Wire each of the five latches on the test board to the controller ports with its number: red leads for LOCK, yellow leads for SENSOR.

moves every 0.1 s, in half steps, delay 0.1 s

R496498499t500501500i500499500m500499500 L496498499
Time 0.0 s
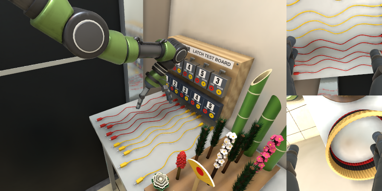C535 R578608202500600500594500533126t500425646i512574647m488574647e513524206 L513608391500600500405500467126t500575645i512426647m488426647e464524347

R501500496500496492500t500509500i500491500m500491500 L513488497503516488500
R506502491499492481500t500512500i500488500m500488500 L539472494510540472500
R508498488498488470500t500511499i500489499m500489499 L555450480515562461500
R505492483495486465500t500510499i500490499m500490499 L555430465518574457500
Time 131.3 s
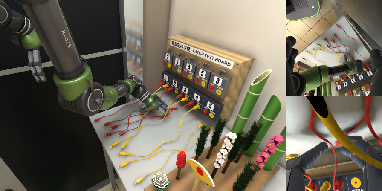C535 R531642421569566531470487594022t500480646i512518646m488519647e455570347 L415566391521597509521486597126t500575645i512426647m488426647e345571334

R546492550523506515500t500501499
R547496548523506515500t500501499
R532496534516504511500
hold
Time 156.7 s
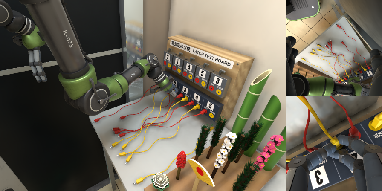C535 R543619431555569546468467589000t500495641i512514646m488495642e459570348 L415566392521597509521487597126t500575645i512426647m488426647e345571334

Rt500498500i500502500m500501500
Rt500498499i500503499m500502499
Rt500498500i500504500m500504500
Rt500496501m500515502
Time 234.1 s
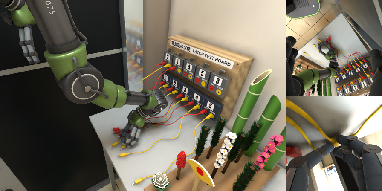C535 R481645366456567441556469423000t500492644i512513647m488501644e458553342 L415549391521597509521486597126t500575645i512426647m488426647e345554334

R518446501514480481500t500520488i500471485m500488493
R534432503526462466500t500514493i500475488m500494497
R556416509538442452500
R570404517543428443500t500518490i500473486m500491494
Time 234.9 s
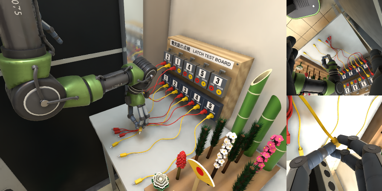C535 R498620371522590462578460451000t500495643i512513647m488498642e438552324 L415549391521597509521486597126t500575645i512426647m488426647e345554334

R556376567512406449500t500526483
R548378573505406450500
R538382581497402449500
R531388585488398451500
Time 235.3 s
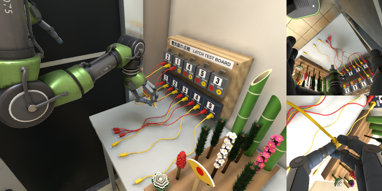C535 R510598384562578495578438492000t500495642i512513647m488497641e436551318 L415549391521597509521486597126t500575645i512426647m488426647e345554334

R521402589480396453500t500524485i500466480m500487491
R513418589469396454500t500521488i500468482m500489493
R506444583458398457500t500515492i500472485m500493496
R504466576447402460500t500510497i500477489m500497499
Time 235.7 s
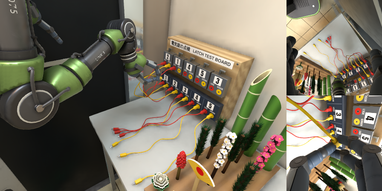C535 R515580400573560532546421540000t500495642i512513647m488497641e439551317 L415549391521597509521486597126t500575645i512426647m488426647e345554334

R510494563439410467500t500508497i500478489m500499499
R515514552435420474500t500511496i500477489m500497498
R528530541445442481500t500516492i500476487m500493496
R538536537462464488500t500520489i500473485m500491494
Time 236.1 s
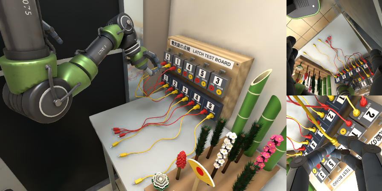C535 R517577414560561551491442581000t500493644i512512647m488499642e445553326 L415549391521597509521486597126t500575645i512426647m488426647e345554334

R547538534481482495500t500519490i500473486m500491495
R551534533t500512494i500477489m500496498
R554534531t500511495i500478489m500497499
R550530528t500515493i500475487m500494497
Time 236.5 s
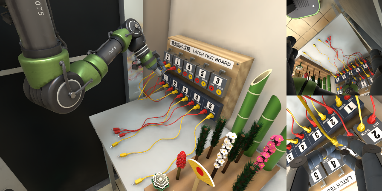C535 R524583420557566550479453586000t500493644i512513647m488498642e448554332 L415549391521597509521486597126t500575645i512426647m488426647e345554334

R536520518t500519490i500473485m500491495
R516508509t500522487i500470483m500489493
Rt500517491i500474486m500493496
Rt500511495i500478489m500498498
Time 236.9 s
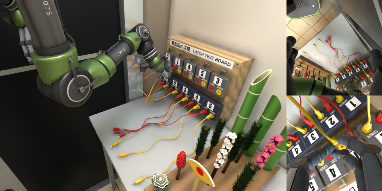C535 R531588424556566550479453586000t500493644i512512647m488497642e451554338 L415549392521597509521487597126t500575645i512426647m488426647e345554334

Rt500509497i500479490m500499500
Rm500499499
Rt500510496
hold
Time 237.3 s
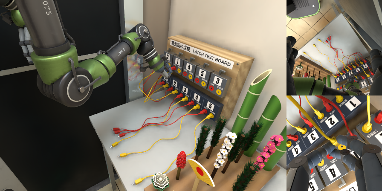C535 R531588424557566550479453586000t500492645i512512647m488498642e451554338 L415549391521597509521486597126t500575645i512426647m488426647e345554334

hold
hold
hold
hold
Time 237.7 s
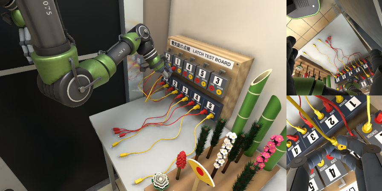C535 R531588424557566550479453586000t500492645i512512647m488498642e451554338 L415549391521597509521486597126t500575645i512426647m488426647e345554334

R512496503
R525496509499502502500
R534496513
R532498513
R526498511
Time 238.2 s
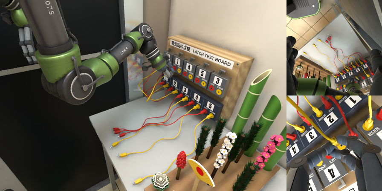C535 R534588426556566549480453586000t500492645i512512647m488498642e453554341 L415549391521597509521486597126t500575645i512426647m488426647e345554334

R516498509
R511496505
R508498502
R506498502
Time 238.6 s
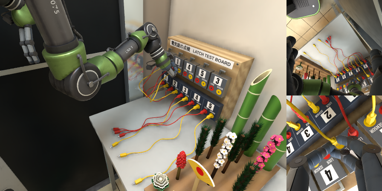C535 R538588428556566549480453586000t500492645i512512647m488498642e456553344 L415549391521597509521486597126t500575645i512426647m488426647e345554334

R507498504
R511498507
R516498509
R525500515t500513494i500478489m500497498
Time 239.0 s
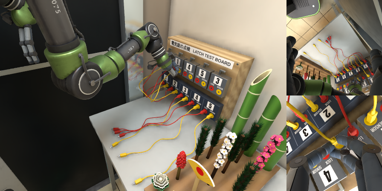C535 R540588429556566549480453586000t500492645i512512647m488498642e457553345 L415549391521597509521486597126t500575645i512426647m488426647e345554334

R534502520t500517491i500476487m500494496
R529500516t500520489i500474485m500491495
R518500509t500523486i500471484m500489494
Rt500526484i500469482m500489494
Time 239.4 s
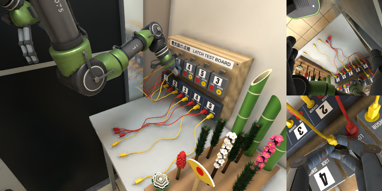C535 R544588431556567549480453586000t500492644i512511646m488496641e459552349 L414548391521597509521486597126t500575645i512426647m488426647e345553334

Rt500529481i500466479m500487492
Rt500528482i500467480
hold
hold
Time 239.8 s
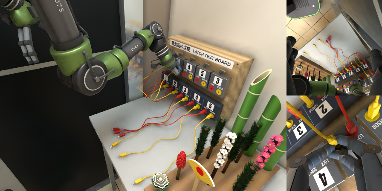C535 R544588431556567549480453586000t500493643i512511646m488494640e460552349 L414549391521597509521486597126t500575645i512426647m488426647e345554334

hold
hold
hold
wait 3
R506498502
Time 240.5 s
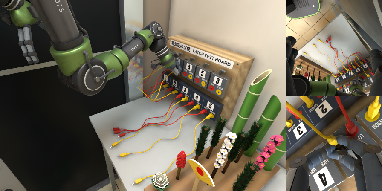C535 R544588431556567549480453586000t500493643i512512646m488494640e460552349 L414548391521597509521486597126t500575645i512426647m488426647e345554334

R502496499t500521489i500473486m500492495
R500496500t500507497i500490496m500497498
Rt500499500i500501500m500501500
R499496502t500498500i500502500m500502500
Rt500497500i500503500m500503500
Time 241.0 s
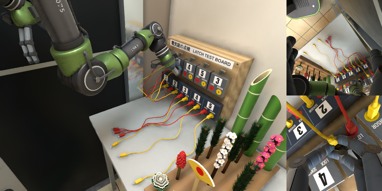C535 R544588431556567549480453586000t500491644i512513646m488494640e459552349 L415549391521597509521486597126t500575645i512426647m488426647e345554334

Rt500496500i500503500m500505501
Rt500494501i500506500m500516505
Rt500493501i500504500m500519506
Rt500493502i500501500m500522508
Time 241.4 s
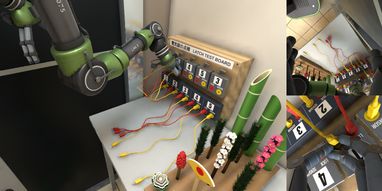C535 R544588431556566549481453586000t500489643i512517647m488495639e459552349 L415549391521597509521486597126t500575645i512426647m488426647e345554334

Ri500499500m500524508
R499498502499500498500m500526509
R494498500497500497500i500499500m500527508
R485500496493498494500m500528508
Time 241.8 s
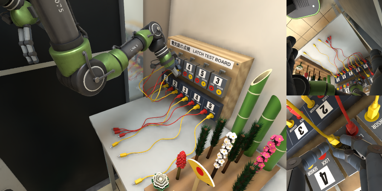C535 R543588430557566549481453586013t500482645i512518646m488505641e459552349 L415548391521597509521486597126t500575645i512426647m488426647e345554334

R479502494491498494500m500527507
R478504490490498491500m500523506
R483502493
Rm500508501
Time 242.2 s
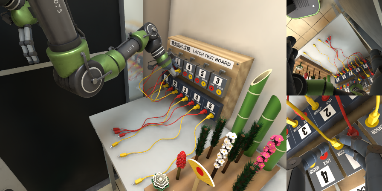C535 R540588429559566546478459588025t500482645i512518646m488530649e457553346 L415549391521597509521486597126t500575645i512426647m488426647e345554334

Rm500501500
Rm500495499
Rm500487498
Rm500485497
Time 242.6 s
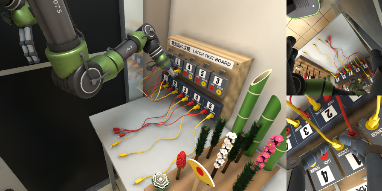C535 R539588429560566545478460589026t500482645i512518646m488532649e457553346 L415549391521597509521486597126t500575645i512426647m488426647e345554334

Rm500488498
R497498497
R495498496m500497499
hold
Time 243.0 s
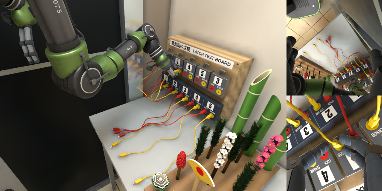C535 R539588429560566545478460589019t500482645i512518646m488519647e457553346 L415549391521597509521486597126t500575645i512426647m488426647e345554334

hold
hold
R499498498
R499498496t500504500i500496500m500496500
R499500496t500505500i500495500
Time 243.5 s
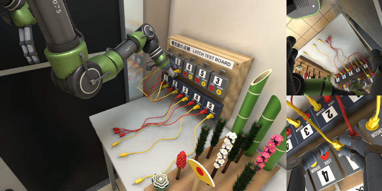C535 R539588429560566545478460589019t500482645i512517646m488517646e456553346 L415549391521597509521486597126t500575645i512426647m488426647e345554334

Rt500505500m500496500
R497500497t500505500i500495500m500495500
R497500497t500505500i500495500m500495500
Rt500505500i500495500m500495500
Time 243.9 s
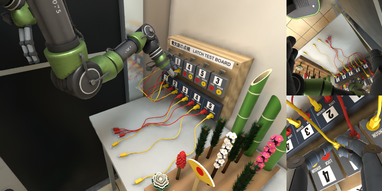C535 R539589428560566545478460589006t500489645i512511647m488512647e456553346 L415549391521597509521486597126t500575645i512426647m488426647e345553334

R499500498499500502500t500505500i500495500m500494500
Rt500499500i500495500m500493499
Rt500499500i500499500m500492499
Rt500507497i500496498m500494497
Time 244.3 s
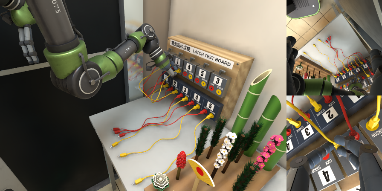C535 R538589428559567545478459589003t500490646i512508647m488511648e456553346 L415549391521597509521486597126t500575645i512426647m488426647e345553334

Rt500516493i500491496m500490495
Rt500521489i500485492m500483491
Rt500516492i500487494m500486494
Rt500510495i500491495m500491496
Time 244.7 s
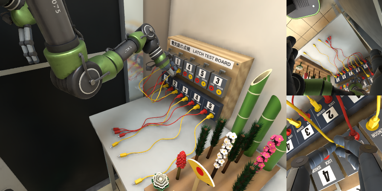C535 R538588428559567545478459589000t500495644i512508647m488507646e456553346 L415549391521597509521486597126t500575645i512426647m488426647e345553334

R506502502t500505498i500494497m500495498
R509504505t500502500i500496498m500498500
R514502508
R518502511
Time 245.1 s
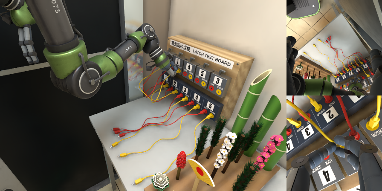C535 R538588428559567545478460589000t500495644i512508647m488507645e456553346 L414548391521597509521486597126t500575645i512426647m488426647e345553334

R523500513
R527500516
R532500519
R530502519
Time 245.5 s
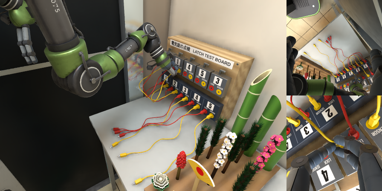C535 R540588429559567545478460589000t500494644i512508646m488506646e457553347 L414548391521597509521486597126t500575645i512426647m488426647e345554334

hold
R529502516
hold
R529502516503502497500
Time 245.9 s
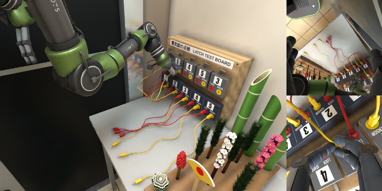C535 R540588429558568545478460589000t500494644i512508646m488506646e458553349 L413548391521597509521486597126t500575645i512426647m488426647e345554334

hold
hold
R516500509
R504498501t500504499m500499499
R502498501t500500499i500499500m500502500
